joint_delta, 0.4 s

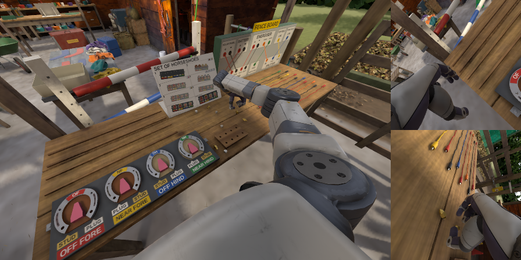R joints 68 56 -73 57 46 -108 90, 499 -611 908, -38 6 -92, -19 -98 1, 15, tips 17 25 106, 17 67 107, 6 43 74, -10 40 66, -22 39 60. L joints 69 81 -62 106 86 -61 4, 530 399 1046, 0 0 -100, -94 34 0, 67, tips 15 -6 124, 24 -87 126, 6 -88 125, -10 -41 66, -22 -39 60. Torso joints 714. Base. Camera 115 -44 1423, 55 -37 -75, -55 -83 0

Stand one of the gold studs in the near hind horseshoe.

R508418495302486523475500t500501501i500501501m500500500r500500500l501500499 Lt500500500i500500500m500500500r500500500l501500499 B500500500
